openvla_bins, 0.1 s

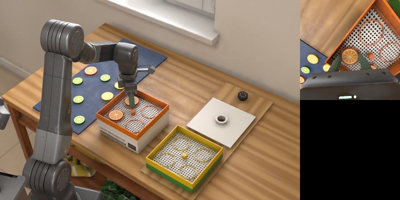R -74 -3 1852, 4 73 68, 13 67 -73, 54. Base. Camera 1352, -4 -73 -68

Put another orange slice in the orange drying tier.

128 129 129 128 128 128 121 128 128 128
